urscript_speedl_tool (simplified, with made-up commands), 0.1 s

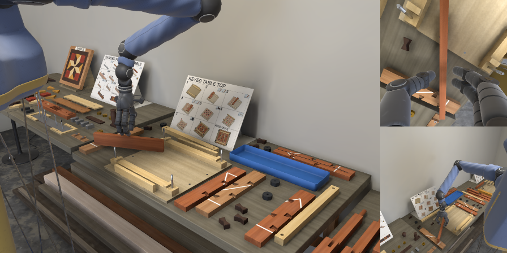R -294 613 1511, -2 100 0, -29 -1 -96, 38, tips 0 -31 177, 15 30 178, -15 30 178. Base. Camera 724, -1 37 93, 100 2 0

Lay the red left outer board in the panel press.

speedl(in_tool([-0.010, 0.001, -0.001, 0.00, -0.04, -0.11]), a=5)
rq_move(192)
set_thumb([0.000, 0.000, 0.000])
set_index([0.000, 0.000, 0.000])
set_middle([0.000, 0.000, 0.000])
set_base([0.000, 0.000, 0.00])
